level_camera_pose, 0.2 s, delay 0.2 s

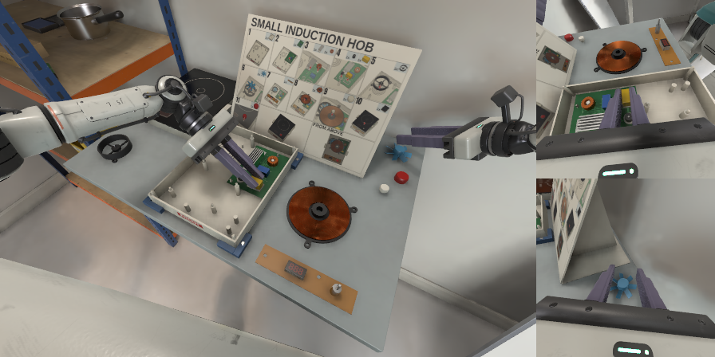R 367 421 468, -42 59 69, 86 1 51, 46. L -31 452 349, 67 64 -37, -49 0 -87, 17. Base. Head 15 52. Camera 490, 0 79 61, 100 0 0
R592605367458559569586501551046 L492613337567564463451500413017 B500500500 E500500

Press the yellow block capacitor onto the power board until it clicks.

L491619337566566463451500413000 E501499
